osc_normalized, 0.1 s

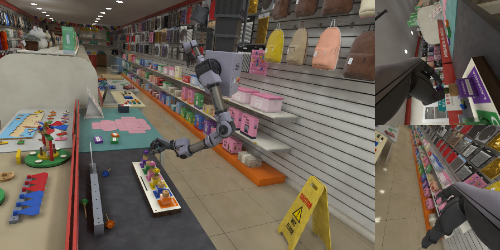R 541 -746 610, -6 -20 -98, 15 -97 19, 96, tips 15 -12 123, 26 105 124, 5 106 125, -16 106 122, -40 102 103. L 331 307 119, 55 73 -41, -84 47 -28, 7, tips 15 -31 125, 22 -62 126, 5 -44 67, -12 -41 59, -27 -39 53. Base. Camera -407 1577 745, 35 -89 -28, -92 -39 8

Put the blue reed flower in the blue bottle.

[0.000, 0.000, 0.000, 0.000, 0.000, 0.000, -1.00, 0.000, 0.000, 0.000, 0.000, 0.000, 0.000, 0.000, 0.000, 0.000, 0.000, 0.000, 0.000, 0.000, 0.000, 0.000, 0.022, 0.027, 0.066, -0.082, 0.021, 0.051, 0.59, 0.000, 0.018, 0.000, 0.001, -0.018, 0.000, 0.000, 0.000, 0.012, 0.000, 0.000, 0.013, 0.000, 0.000, 0.006, 0.000, 0.000, 0.000]
